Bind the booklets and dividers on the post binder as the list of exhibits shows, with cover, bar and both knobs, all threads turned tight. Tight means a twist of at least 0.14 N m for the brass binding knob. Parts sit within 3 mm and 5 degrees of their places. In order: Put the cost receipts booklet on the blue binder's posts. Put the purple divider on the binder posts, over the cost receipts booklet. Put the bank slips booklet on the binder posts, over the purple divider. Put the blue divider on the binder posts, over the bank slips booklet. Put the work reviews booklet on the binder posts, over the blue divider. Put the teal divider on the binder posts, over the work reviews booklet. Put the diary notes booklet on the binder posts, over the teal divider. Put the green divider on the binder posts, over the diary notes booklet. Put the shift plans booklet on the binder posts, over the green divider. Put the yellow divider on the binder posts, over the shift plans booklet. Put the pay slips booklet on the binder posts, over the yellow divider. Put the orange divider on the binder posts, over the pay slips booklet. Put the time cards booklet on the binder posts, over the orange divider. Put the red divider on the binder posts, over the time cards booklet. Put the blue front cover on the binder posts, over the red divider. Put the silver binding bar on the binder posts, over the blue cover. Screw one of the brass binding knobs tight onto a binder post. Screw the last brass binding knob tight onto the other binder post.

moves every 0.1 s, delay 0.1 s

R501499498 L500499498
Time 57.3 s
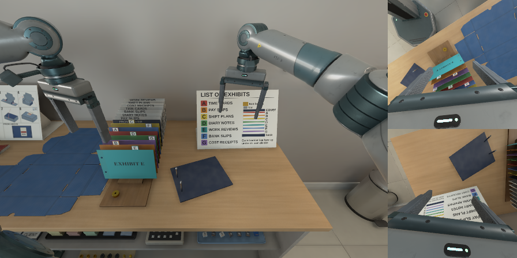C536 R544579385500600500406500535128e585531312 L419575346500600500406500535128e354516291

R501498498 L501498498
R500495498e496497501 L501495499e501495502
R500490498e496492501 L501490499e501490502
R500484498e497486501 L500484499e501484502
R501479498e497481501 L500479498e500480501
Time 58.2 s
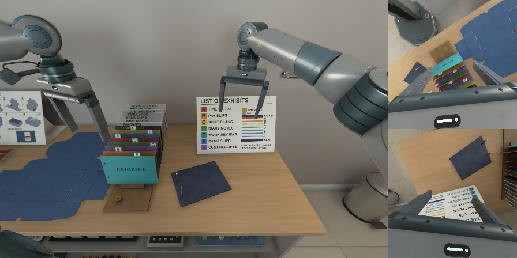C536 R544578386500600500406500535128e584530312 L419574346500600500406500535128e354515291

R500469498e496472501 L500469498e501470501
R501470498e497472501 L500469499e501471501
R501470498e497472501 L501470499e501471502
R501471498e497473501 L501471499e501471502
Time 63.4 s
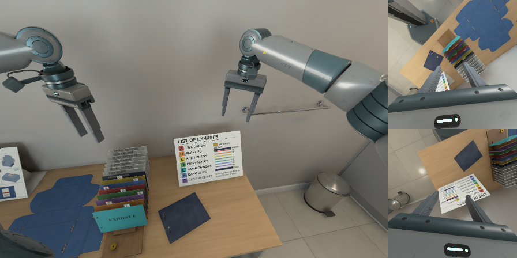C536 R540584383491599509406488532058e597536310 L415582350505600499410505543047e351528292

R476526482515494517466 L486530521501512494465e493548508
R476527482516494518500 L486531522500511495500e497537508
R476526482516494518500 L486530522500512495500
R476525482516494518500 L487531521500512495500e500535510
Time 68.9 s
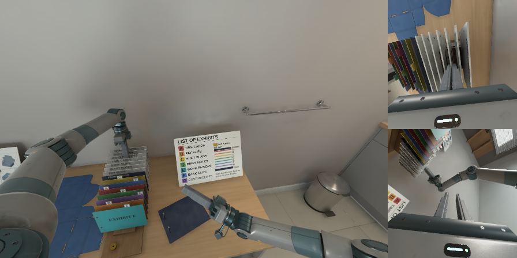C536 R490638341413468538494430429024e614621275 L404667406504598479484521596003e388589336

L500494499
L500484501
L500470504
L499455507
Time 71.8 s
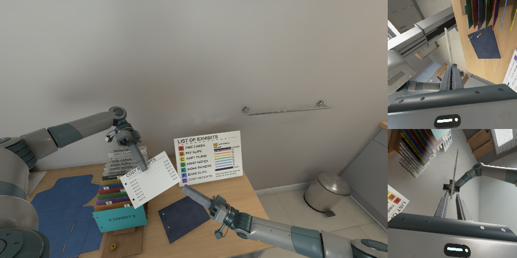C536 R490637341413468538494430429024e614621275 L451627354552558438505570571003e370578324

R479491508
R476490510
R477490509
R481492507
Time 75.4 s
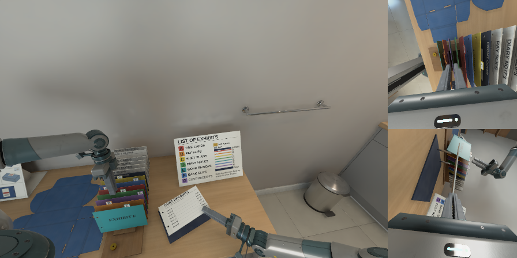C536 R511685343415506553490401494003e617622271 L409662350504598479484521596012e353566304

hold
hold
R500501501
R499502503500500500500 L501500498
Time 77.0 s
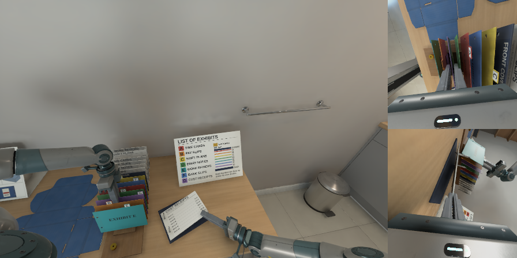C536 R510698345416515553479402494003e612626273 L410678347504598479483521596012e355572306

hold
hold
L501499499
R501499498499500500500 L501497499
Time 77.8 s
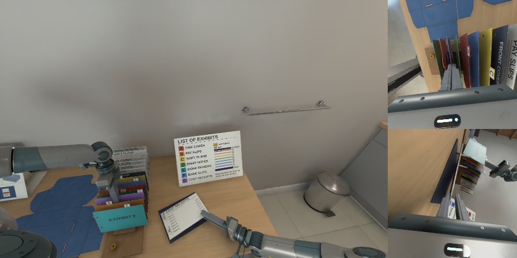C536 R512700345417519553477403500017e613624273 L410671348504598479483521596001e354569305

R509511499488502497500 L498437511
R511511499488501497500 L499433511
R518509500490501497500 L501433511499500499500
R528506501493501497500 L506436510497500497500
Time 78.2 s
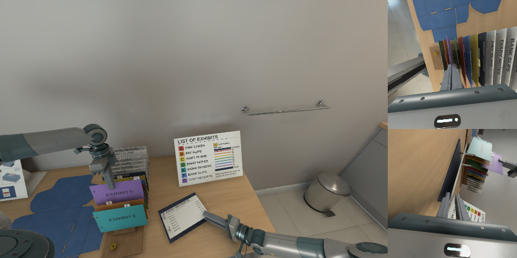C536 R515704345419529551474404513017e615621275 L409649352504598480483521596001e352563304

R539503502496501498500 L517450506493500492500
R543498502499500500507 L529467502488499488500
R529483501506499501500 L538482498485499484500e515512524
R506466499513498503500e514493494 L542489497484498483500e517516525
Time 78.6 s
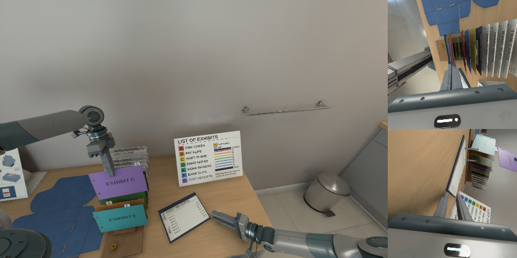C536 R528703346420531551473405515024e620615276 L417636354516594469486533593001e354564308

R485453497519497504500e510500490 L542491496484498483500e517516523
R473447496521497505500e505504490 L541491495484498483500
R468445495522497505500e501507491 L541491495484498483500
R466444495522497505500 L541490496484498483500
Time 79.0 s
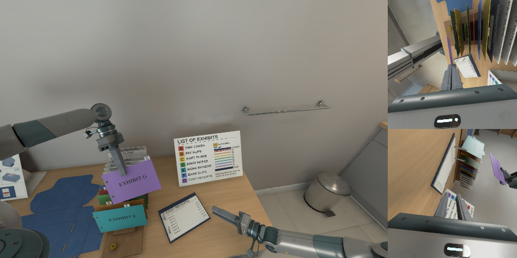C536 R521687345417515553477403492024e623616271 L431633353534581452493553585001e360569315

R466444496523497505500 L540491497484498484500
R466445495523497505500 L537491497485499485500
R466444495523497505500 L530492497488499487500
R466444494522496505500 L522493497492499490500
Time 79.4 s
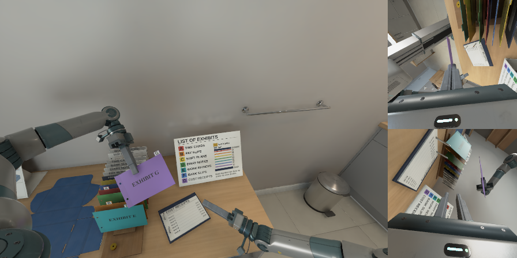C536 R509668344415497552483408466024e622619269 L443630352549563440502568573001e366576321

R466444493522496505500 L513495497
R467445493522496505500
R468447492522497505500
R471450493520497505500e483502515
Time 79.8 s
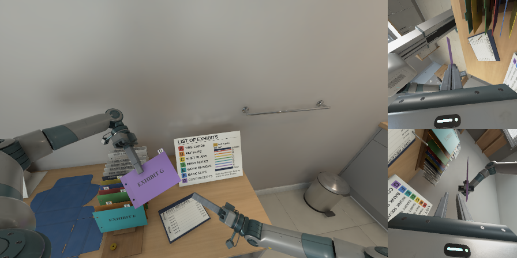C536 R497649342413479545490419442024e618621272 L447629352552559438505570571001e367578322

R476460494516498504500e485500514
R483470496512498503500e488499512
R490483497507499502500e492500507
hold
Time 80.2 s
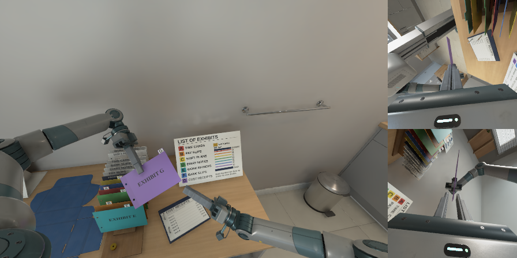C536 R490638341413469539494429430024e614621275 L447630352552559438505570571001e367578322

L501499498499500500500
hold
hold
R494497502 L500499499
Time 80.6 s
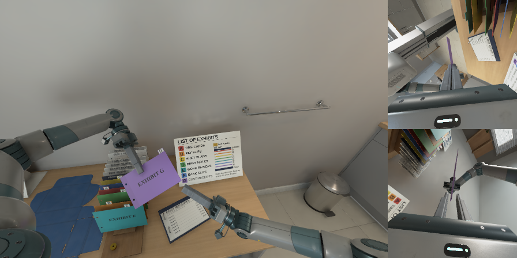C536 R490638341413468538495429430024e614621276 L447629352552558438505571570001e368578322

R487494505
R479491508
R476490509501500500500
R477490508
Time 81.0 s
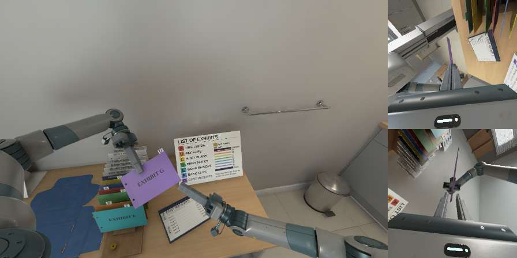C536 R484636344413468538495429429024e609622278 L447630352552558438505571570001e368578322

R481492507
R489495504
hold
R500498499
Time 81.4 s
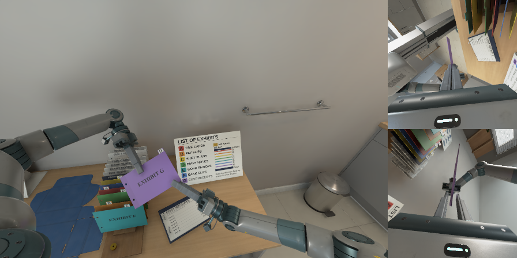C536 R479634346413468538495430429024e605622280 L447630352552558438505571570001e368578322

R500498498500500501476
hold
hold
hold
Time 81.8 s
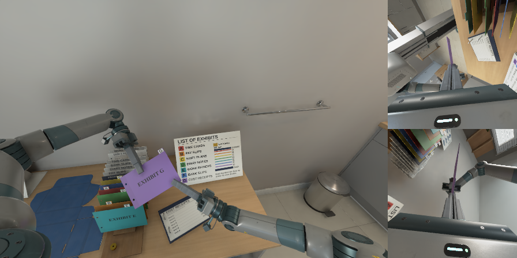C536 R479634346413468538495430429001e605623280 L447630352552558438505571571001e368578322

L501499498500500500519
R501499498500500500500
hold
hold
R502499498 L499497500
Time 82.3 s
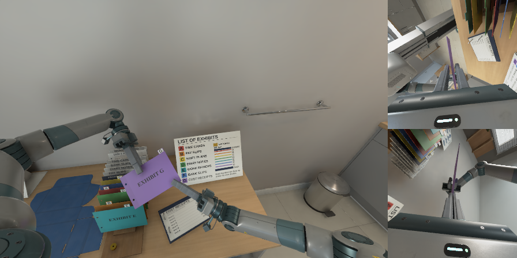C536 R479634346413468538495429429001e605623280 L447630352552558437505571570020e368578322

R508501496 L491489509
R515505493499500500500 L483481520501500500493
R522514493494501500500 L475483530504500504500
R525523496488501500500 L470493534508501508500
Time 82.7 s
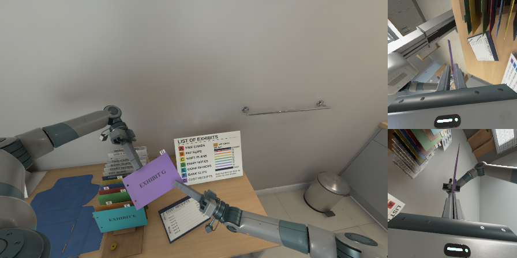C536 R483636345413469539495428431001e608622278 L442625358552559438505570571013e369577324

R528531498482501499500 L467507535512501513500
R530536499479502499500 L465516535515502516500
R532539499477502499500 L464521536517502517500e506492508
R533540499477502499500 L463523536517502518500
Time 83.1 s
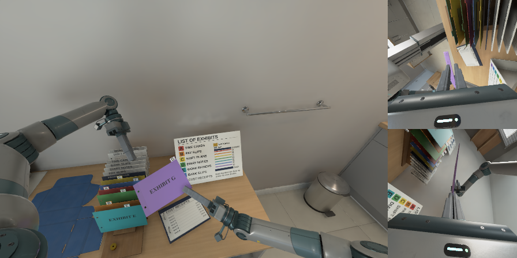C536 R492648344414480547492414449001e615622273 L430629371540575448496558581013e371575326

R533540500477502499500e517489496 L462523537517502518500
R533540499477502499500 L463522538517502518500
R533542499476502499500 L463522538518502518500
R531543499477502499500 L463522538518502518500
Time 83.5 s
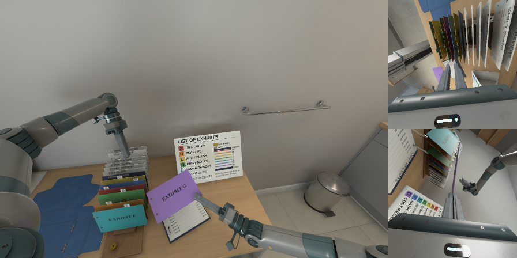C536 R504662345415495552490404475001e621619271 L417637384522590463487540591013e372573328

R525549499482501499500 L466529536516501517500
R518551498487501500500 L470535533513501514500
R510546499493500500500 L480536525509501510500
R504536499 L489532516
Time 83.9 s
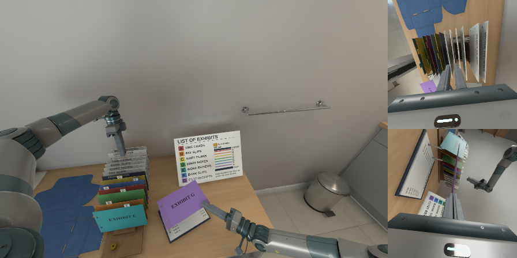C536 R511679345415505553490401494001e620619272 L406648396506597477483523596013e375575330

R501523499 L496520507
R500514497 L500509501502500501500
R501506498
hold
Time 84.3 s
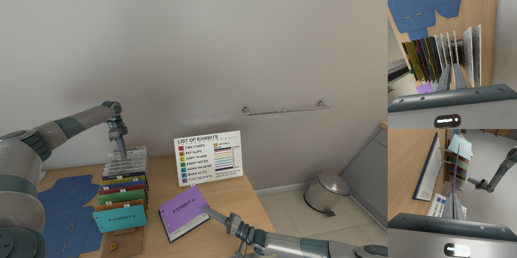C536 R511686344415506553490401494001e616622272 L405653398504598479483521596013e376577330

R500500499
R500500499
hold
hold
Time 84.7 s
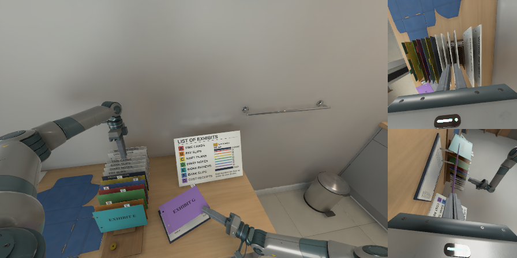C536 R511686345415506553489401494001e616622272 L405654398504598480483521596013e376577330

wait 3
R500498498
L500500499
R500500498 L500506497
R500502498 L501514495
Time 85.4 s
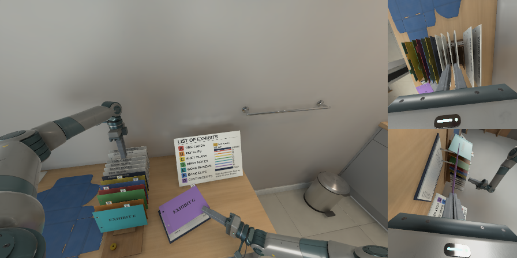C536 R511686344415506553489401494001e616622272 L405654398504598480483521596013e376577330

R500507498 L501521493
R500511498501500499500 L502524493e503506501
R500517498501500496500 L501524493e504507502
R499521499501500494500 L501522493
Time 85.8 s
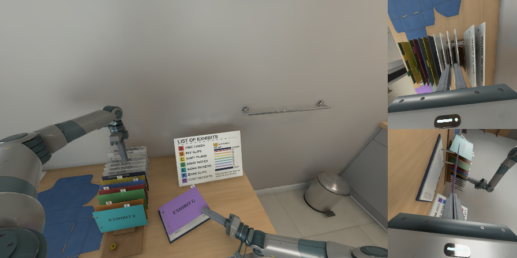C536 R511690344415507553488401494001e614624272 L406662396504598480483521596013e376579330

R498522499500500493500 L501520494
R498519499500500494500 L501517494
R499512499500500496500 L501511496
hold
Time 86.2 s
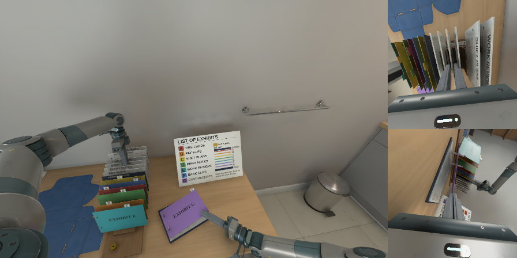C536 R510697344416512553481402493001e611626272 L406669394504598480483521596013e376582329

hold
R501499498500500500514 L501498498500500500487
hold
hold
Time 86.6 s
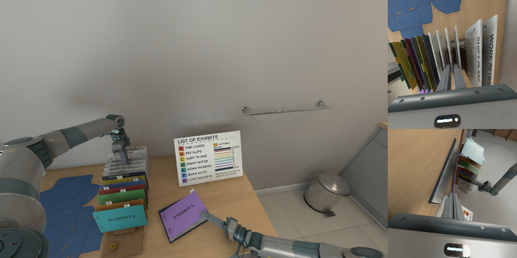C536 R510698344416513553480402493015e611626272 L406669394504598480483521596003e376582329

hold
R501499499 L500496499
R503502499497501499500 L500487501
R506506499493501498500 L500475503
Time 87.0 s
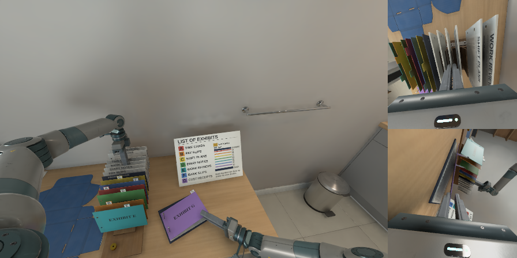C536 R510698344416514553480402494015e612626272 L406669394504598480483521596003e376582329

R508509500490501497500 L499459507
R510510500488501497500 L499446509
R511511500487502496500 L499437511
R513511500487502496500 L500433510
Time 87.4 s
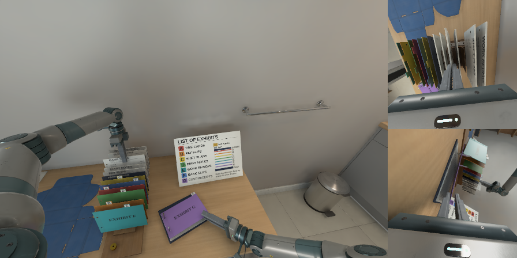C536 R513701345417522552477403505015e614622274 L405655397504598480483521596003e375576330

R525508500491501497500 L502433508499500499500
R537503502495501499509 L507436501497500497500
R543494502501500500500 L521453484492500492500e505486507
R537484502506499501500 L536471466488499488500
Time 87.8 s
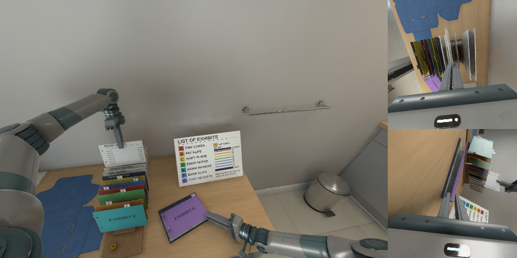C536 R522704345419530551474405516024e618617275 L406633400506597478483523596003e376570333

R513468499513498502500 L545488452485499485500
R488454498518498504500e510498492 L548495447484498483500
R469444496522497505500 L548498445483498482500
R463441495523497505500 L549498446483498482500
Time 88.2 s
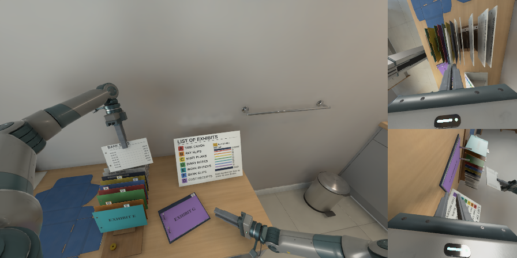C536 R523690345417518553478403497024e623615272 L423629383525589461488543590003e373571330

R463441495524497505500 L550498446483498482500
R464441495524497505500 L550497447483498483500
R465441494524497505500 L548497448483498483500e495513491
R464441494524496505500 L544496452484499484500e497512493
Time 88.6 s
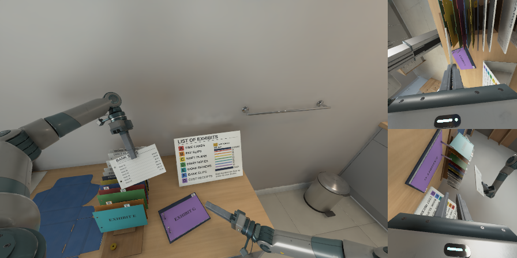C536 R512673344415501553482405473024e622618270 L438628367540575448496559581003e371576326

R463441493524496505500 L536497460487499486500e498510495
R463442493524496505500 L527498470491499490500
R465443493523497505500 L516499482495499494500
R468447493522497505500
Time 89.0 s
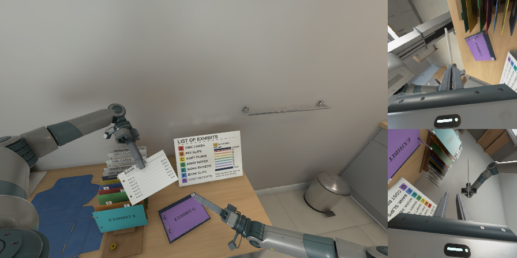C536 R499653343413482546489416447024e618620272 L449627355551560438505569572003e369578324

R474456494518498504500
R481467495513498503500
R489480496508499502500
hold
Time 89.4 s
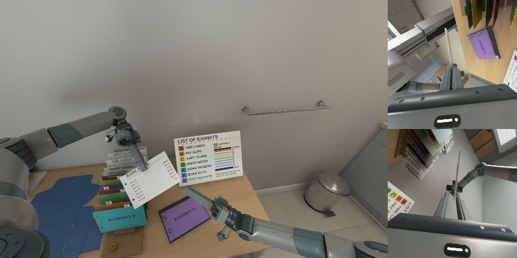C536 R490639341413470539494428431024e614621275 L450627354552559438506570571003e370579324

hold
hold
hold
R493497502e493498507
R486495505e487500510
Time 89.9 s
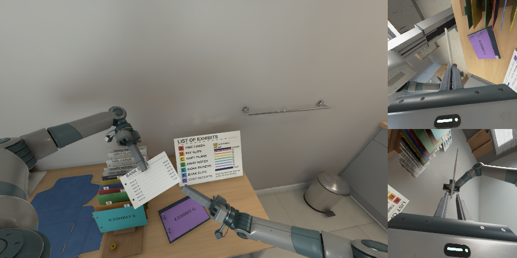C536 R490637341413468538495430429024e613621275 L450628354552559438506570571003e369578324

R478492508e481502513
R475491510e480503512
R476491509e480503512
R481492507500501500500e484502510
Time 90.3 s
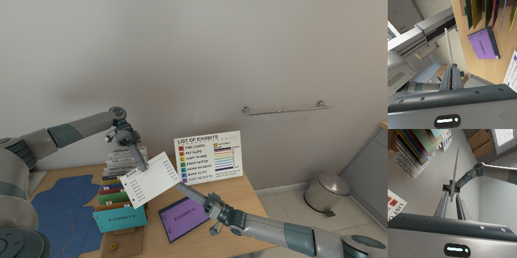C536 R482635344413468538495430429024e607622279 L450628354552559438506570571003e370579324

R489495503e489501507
R496497501e495500504
Re497500502
R501499499500500500476
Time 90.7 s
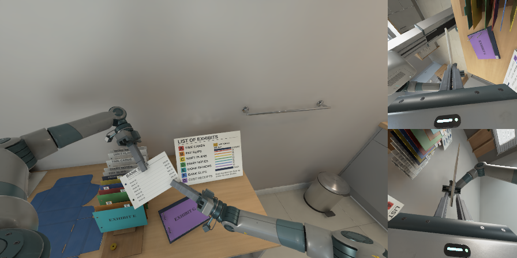C536 R478634346414468539494430429024e605622281 L450628354552559438506570571003e370579324

hold
hold
hold
L501498498499500500517
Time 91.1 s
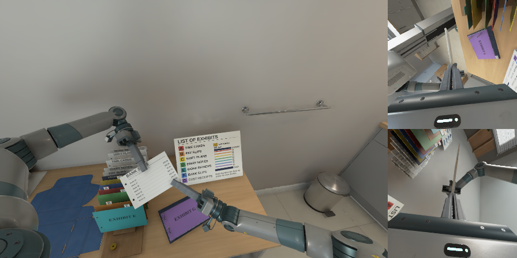C536 R478634346414468539495430429003e605622281 L450628354552559438505570571003e369579324

hold
hold
hold
R502498498 L499498500
R508501495 L492489509
